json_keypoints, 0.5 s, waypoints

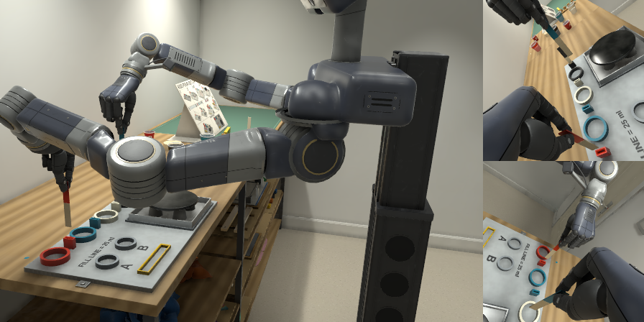R 584 -59 265, 1 6 -100, 25 97 6, 0, tips 15 41 125, 16 54 126, 6 44 68, -10 41 60, -22 40 55. L 630 135 173, 1 -9 -100, -12 99 -9, 0, tips 15 -39 124, 17 -52 126, 7 -44 69, -10 -41 61, -21 -40 55. Base. Camera 44 999 538, 19 -94 -29, -98 -21 4
{"right": {"points": [583.5, -65.7, 384.7, 581.7, -68.7, 264.3, 586.6, -49.3, 265.4], "thumb": [14.8, 40.7, 124.6], "index": [16.3, 53.5, 126.0], "middle": [6.0, 43.7, 68.2], "ring": [-9.8, 41.4, 60.2], "little": [-21.6, 40.1, 54.6]}, "left": {"points": [628.3, 146.0, 292.4, 628.7, 145.3, 172.0, 631.2, 125.6, 173.7], "thumb": [14.9, -39.4, 124.3], "index": [16.6, -52.4, 125.7], "middle": [6.5, -43.8, 68.8], "ring": [-9.5, -41.2, 60.5], "little": [-21.5, -40.2, 54.7]}, "base": [0.0, 0.0, 0.000]}

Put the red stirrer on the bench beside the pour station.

{"right": {"points": [629.9, 11.8, 384.8, 629.2, 9.2, 264.4, 631.5, 29.0, 265.6], "thumb": [15.4, 46.7, 122.7], "index": [17.3, 47.5, 124.1], "middle": [6.0, 43.7, 69.4], "ring": [-9.9, 41.0, 60.5], "little": [-21.4, 40.1, 54.5]}, "left": {"points": [627.8, 146.1, 292.7, 628.5, 145.5, 172.3, 631.0, 125.8, 174.1], "thumb": [15.8, -43.8, 122.9], "index": [17.4, -47.7, 124.1], "middle": [6.5, -43.8, 69.6], "ring": [-9.6, -41.3, 60.4], "little": [-21.2, -40.2, 54.6]}, "base": [0.0, -0.2, 0.000]}
